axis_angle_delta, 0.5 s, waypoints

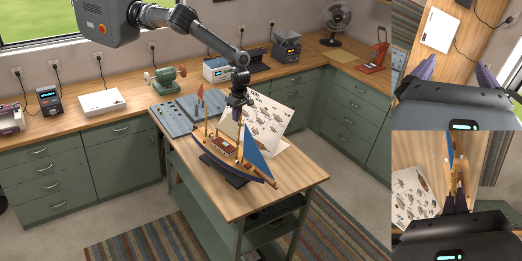R 29 -764 365, 0 0 -100, -97 25 0, 5. L 266 428 459, -34 5 -94, 21 98 -3, 94. Base. Camera -1086 -1342 1237, 64 47 -61, 59 -81 0

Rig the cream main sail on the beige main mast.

right position: 0.0 0.0 -2.4; rotation: -0.98 -0.12 -0.18 0.1; gripper: 0.0
left position: 0.0 0.0 0.0; rotation: -0.34 -0.94 0.05 0.1
base: 0.0 0.0 0.0
